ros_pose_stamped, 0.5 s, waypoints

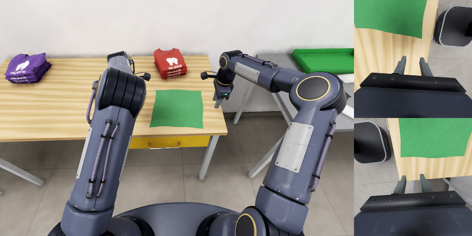R 598 -208 963, 0 8 -100, 100 -1 0, 37. L 602 171 963, -1 -8 -100, -100 1 0, 36. Base. Head -2 52. Camera 49 -4 1556, 61 -2 -79, -4 -100 0
right_pose: {position: {x: 0.5982, y: -0.2076, z: 0.9628}, orientation: {x: -0.711, y: -0.702, z: -0.027, w: 0.028}}
right_gripper: {position: 0.0366}
left_pose: {position: {x: 0.6018, y: 0.1712, z: 0.9632}, orientation: {x: 0.702, y: -0.711, z: 0.025, w: 0.028}}
left_gripper: {position: 0.0363}
base: {forward: 0.0000, left: 0.0000, turn_left: 0.000}
head: {pan: -0.036, tilt: 0.907}

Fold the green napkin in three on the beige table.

right_pose: {position: {x: 0.6354, y: -0.1469, z: 0.8687}, orientation: {x: -0.729, y: -0.684, z: -0.007, w: 0.008}}
left_pose: {position: {x: 0.6509, y: 0.1011, z: 0.8685}, orientation: {x: 0.683, y: -0.730, z: 0.007, w: 0.007}}
base: {forward: 0.0000, left: 0.0001, turn_left: 0.000}
